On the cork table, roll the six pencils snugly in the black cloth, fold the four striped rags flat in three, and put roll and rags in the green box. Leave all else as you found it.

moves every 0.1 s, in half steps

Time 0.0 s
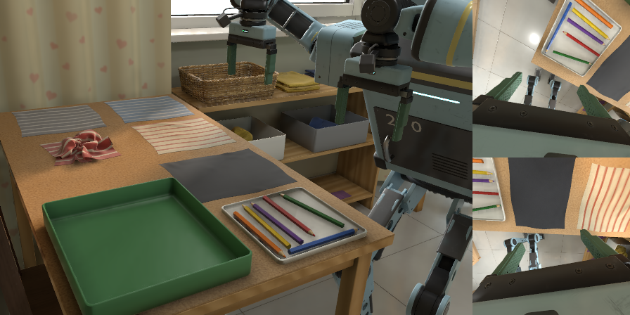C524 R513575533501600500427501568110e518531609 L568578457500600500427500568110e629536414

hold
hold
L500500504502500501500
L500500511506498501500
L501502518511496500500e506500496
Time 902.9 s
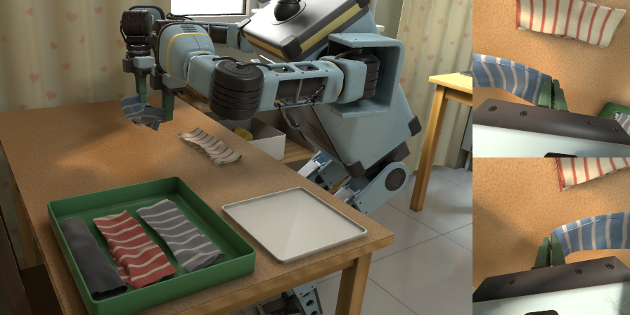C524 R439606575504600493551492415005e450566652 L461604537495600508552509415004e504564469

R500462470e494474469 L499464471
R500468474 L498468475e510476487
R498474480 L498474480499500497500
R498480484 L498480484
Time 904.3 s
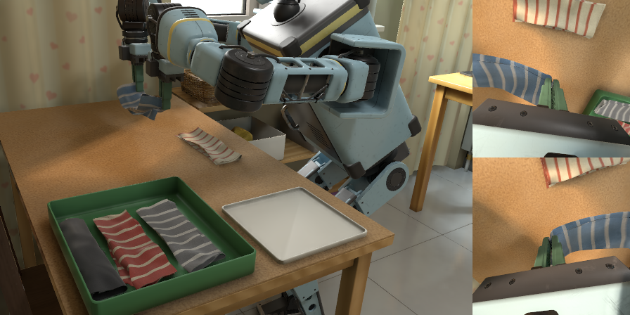C524 R438595565504600493552492415005e449560644 L461594528496600507552508415004e507558465

B507512513
B510518520
B514523526
B517528530
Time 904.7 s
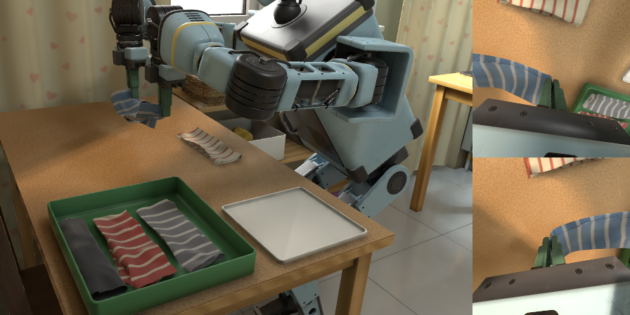C524 R438595551504600493556492418005e444560629 L462594515495600507557508418004e512558453

B518532534
B519534537
B520536539
B521536539
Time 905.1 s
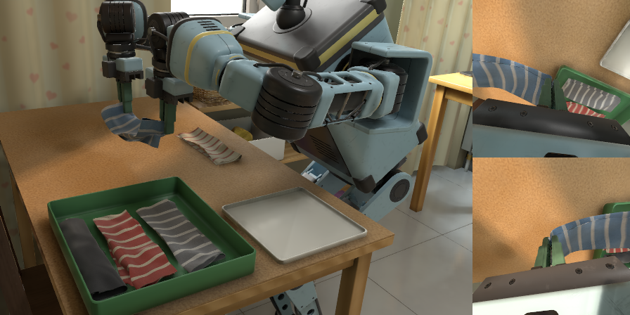C524 R440595515505600494566492425005e437560598 L469594482495600506566508426004e524558431

B520535538
B519533536
B517530533
B515525528
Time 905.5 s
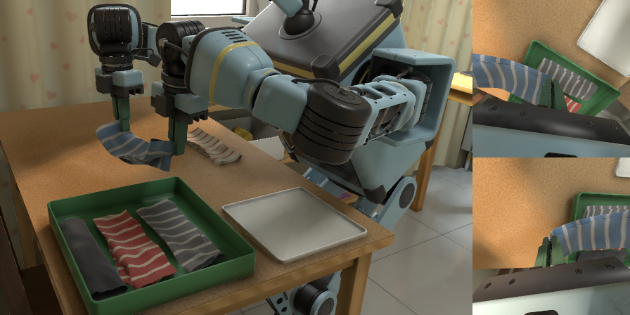C524 R445595485506600495573492433005e433560566 L477594456494600506574509433004e538558410

B512520523
B509515517
B505509510
hold
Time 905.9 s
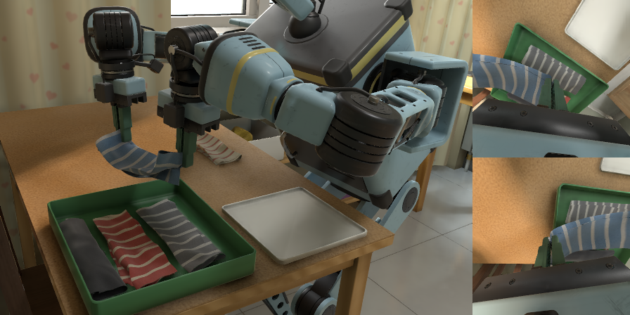C524 R448595473506600495576492436005e433560551 L481594445494600506577509436004e545558400

hold
hold
hold
hold
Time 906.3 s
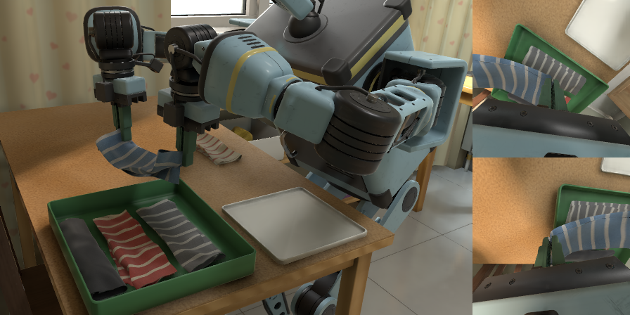C524 R448595474506600495576492436005e433560551 L481594446494600506576508436004e545558401

R502500481500506500500 L494500473500506500500
R503500464500514500500 L489500450500514500500
R504502456500516500500 L488502438500516500500
R505502459500514500500 L489502441500514500500
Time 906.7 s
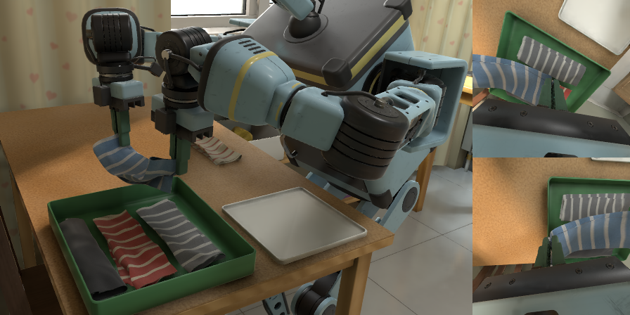C524 R448596467506600494570492429005e434560545 L479594436494600506570508429004e548559399

R504502460500514500500 L488502447500514500500
R503502462500514500500 L489502450500514500500
R504502465500514500500 L489504451500514500500
R504502467499512502500 L488504453500512500500
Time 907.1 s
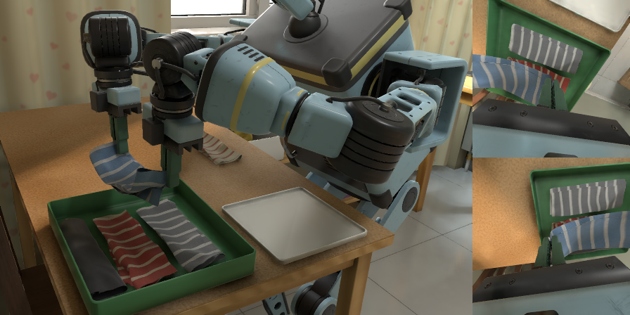C524 R449596459505600494562492422005e437560538 L476595425495600507562508422004e549560398

R503504469499510502500 L488504458500510500500
R502506470500510500500 L489504460499510502500
R501506472498510499500 L491504466499510502500
R500506474498510499500 L490506467500508500500
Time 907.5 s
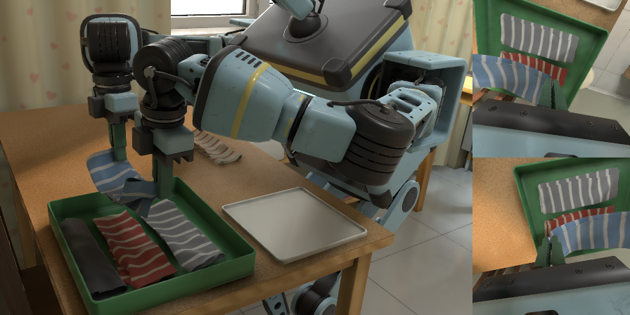C524 R450597452504600493556492418005e440560532 L474596416495600507556509418004e549561398

R499506478500508500500 L490506472500508500500e495494502
R500508480500506500500 L492508474500506500500
R498506484500506500500 L492506479500506500500
R497506486e507494490 L490508483
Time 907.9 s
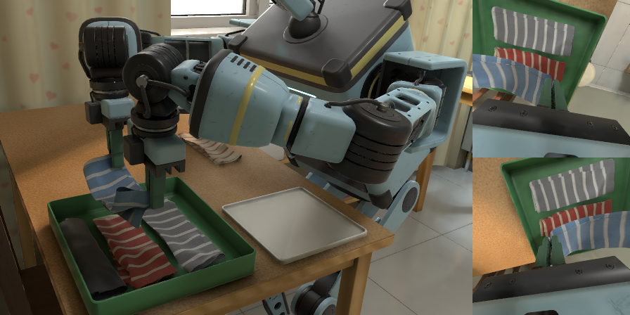C524 R449598448504600493552492415005e442560528 L472597411496600508553509415004e549561398

R496508489500504500500 L490508487497502501500
R495510491 L491510490499502502500
R494518493 L492516494500502500500
R492524494 L493524497
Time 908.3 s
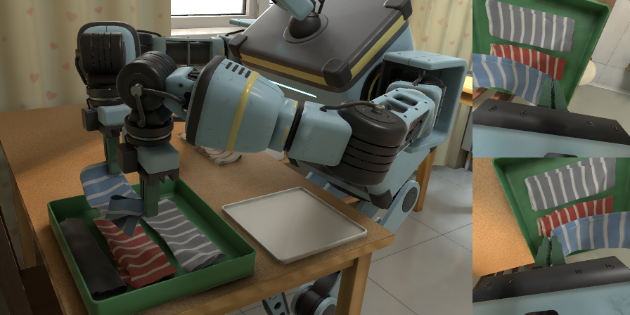C524 R448602446504600493551492414005e442560527 L470600409496600507552508415004e548562399

R493532497 L495534498
R493536497 L495538496
R495534496 L495532496
R499524497 L496522498
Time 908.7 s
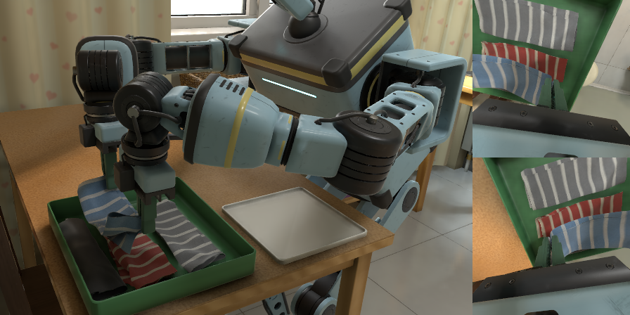C524 R447609446504600493551492414005e442564526 L469607408496600507552508415004e547565399

R500512500 L498512499
L500504500
hold
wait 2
R504510502 L505510502
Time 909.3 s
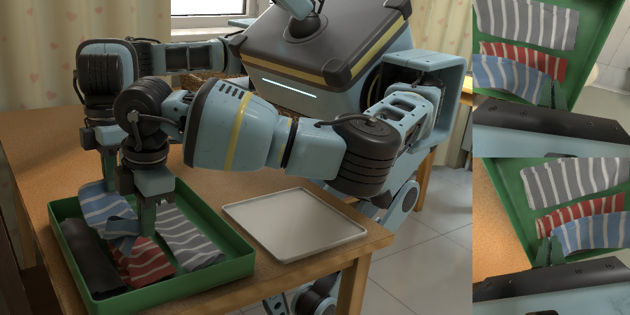C524 R447610446504600493551492414005e442565527 L469608409496600507552508415004e547566399

R508520506 L509520504
R510524507 L511524505
R508522506 L510522507
R508520506 L510520507
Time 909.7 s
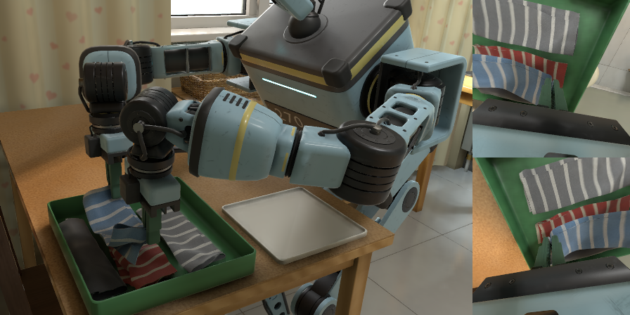C524 R449614447504600493551492414005e442568528 L471613410496600507552508415004e549569398

R508518506 L508520506
R509518504 L508518506
R509518504 L508518506
R508516506 L508516506e506502496
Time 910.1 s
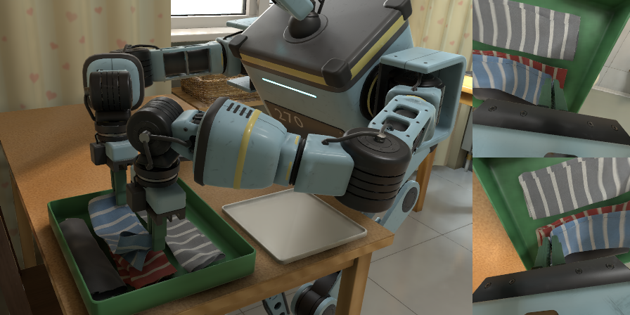C524 R451618448504600493551492414005e441570529 L473617411496600507552508415004e551571397

R508514506 L508516506
R508516506e498502505 L507514503
R507516503 L509516504
R507516503 L507516503
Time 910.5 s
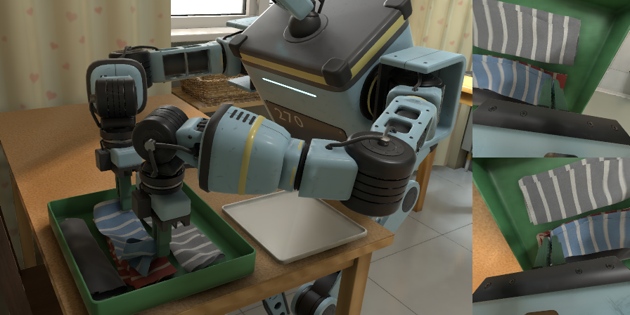C524 R452621449504600493551492414005e441571530 L475620412496600507552508415004e553572396

R507516505 L507516503
R505512504 L505512504
R504508502 L503508503
hold
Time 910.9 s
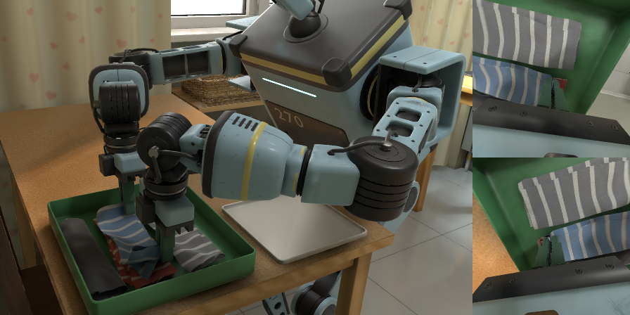C524 R454624450504600493551492414005e440573530 L476623413496600507552508415004e554574396

hold
hold
R498498504500500500510 L504498495500500500512
R496498509500500500519 L507498490500500500521
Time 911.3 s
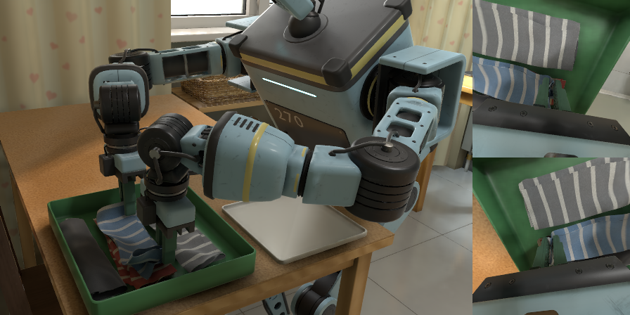C524 R454624450504600493551492415009e440573531 L476623412496600507552508415011e554574396

R493498510 L507498490
R494500508500500500510 L504500491500500500509
R494500508 L504500491
R493498510500500500513 L507498490500500500513
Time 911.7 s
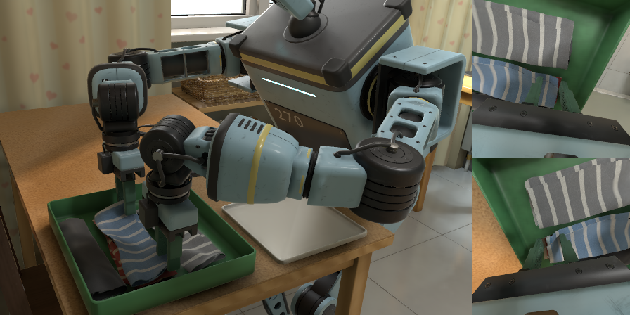C524 R452624452504600493551492414040e439573533 L478623410496600507552508415040e555574395

R493498510 L507498490
R493498510 L507498490
R497500507
R498498504 L502498496
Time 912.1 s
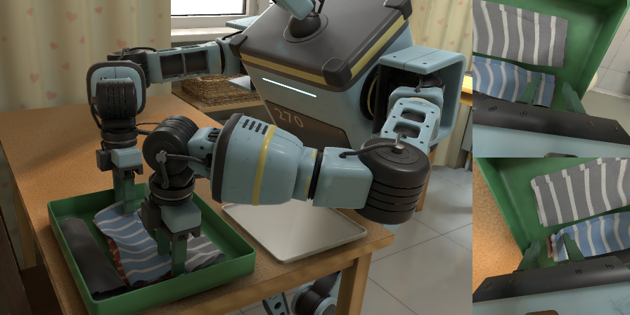C524 R451624454504600493551492415046e438573535 L479622408496600507552508415047e557573394

R499492502 L501492498
R500484500 L500484500
R500478500 L500478500
R500470500 L500470500
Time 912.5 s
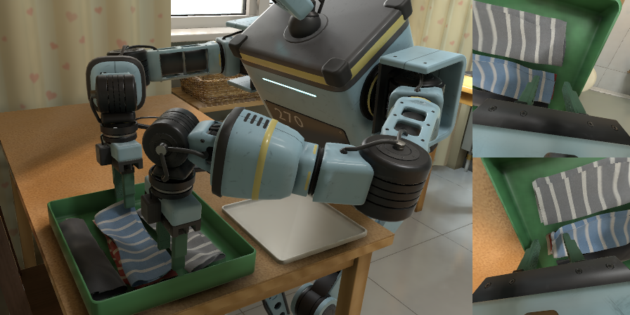C524 R451620454504600493551492414046e438572535 L479619408496600507552508415047e557572394

R500464500 L500464500
R500460500 L499462502
R500462500 L500462500
R500466500e502476496 L500464500e498476499
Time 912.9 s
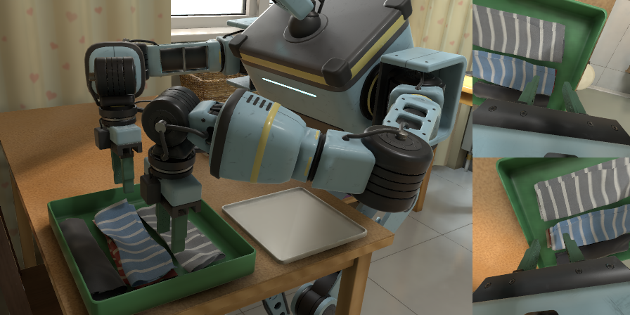C524 R451613454504600493551492414046e438568534 L479611408496600507552508415047e556569394

R500474500 L500474500
R500484500 L500484500
R500492500 L500494500
hold
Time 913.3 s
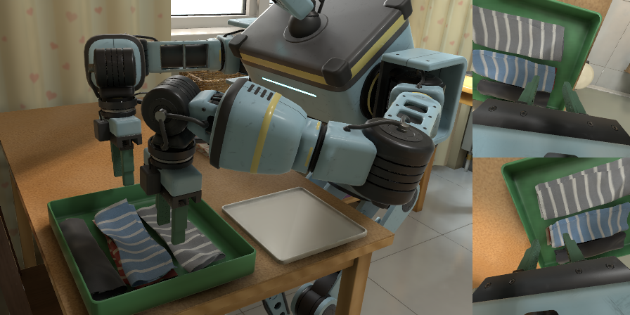C524 R451609454504600493551492414046e438565534 L479607408496600507552508415047e556566394

hold
hold
R508510486505500502492
R518520473509500504500
R523524467510500507492
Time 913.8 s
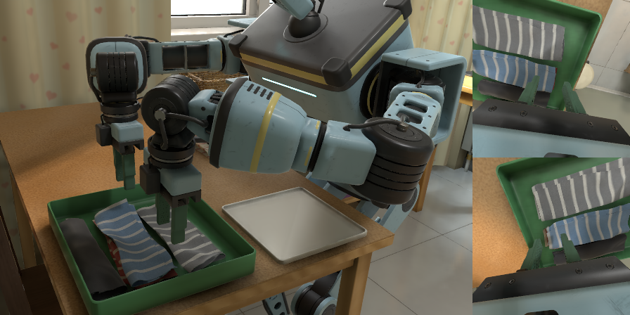C524 R452610452503600495551494414038e441565530 L479607408496600507552508415047e556566394

R519524471510500507492
R515524476508500506492
R512524481507500503492
R509524484504500502492
